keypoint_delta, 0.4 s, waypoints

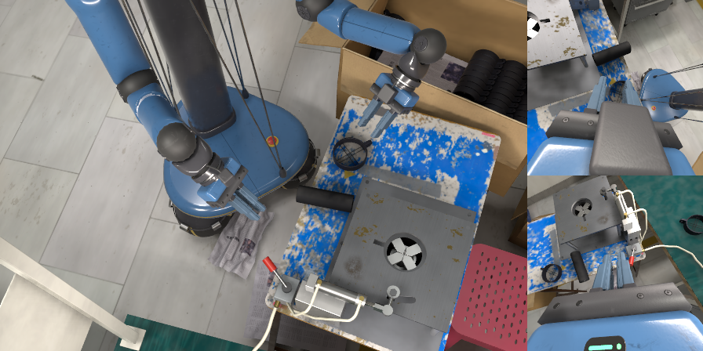R -119 1080 468, 61 71 -36, -52 0 -86, 12. L 143 1154 703, -54 71 -45, -64 0 77, 32. Camera 2092, -8 89 45, 100 9 0

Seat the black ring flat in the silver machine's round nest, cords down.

R500589500 L495609495
